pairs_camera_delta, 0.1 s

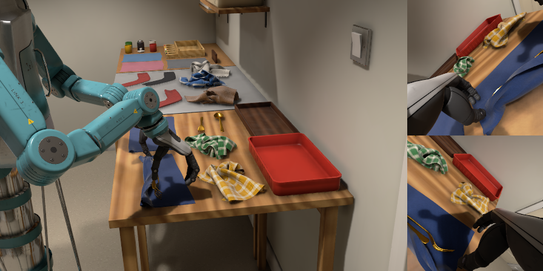R -83 108 1185, -17 93 34, 98 12 18, 70, tips 15 4 125, 21 89 126, 4 90 125. L -157 59 1467, 3 93 37, -98 10 -17, 22, tips 15 -29 124, 21 -65 125, 4 -65 125. Base. Camera 603, -3 -93 -37

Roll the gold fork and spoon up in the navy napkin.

R: thumb thumb_x=+0 thumb_y=+1 thumb_z=-1 index index_x=+0 index_y=+0 index_z=+0 middle middle_x=+0 middle_y=+0 middle_z=+0 | L: position x=+0 y=+1 z=+0 grip=+1 thumb thumb_x=-1 thumb_y=+1 thumb_z=+0 index index_x=+0 index_y=+0 index_z=+0 middle middle_x=+0 middle_y=-1 middle_z=+0
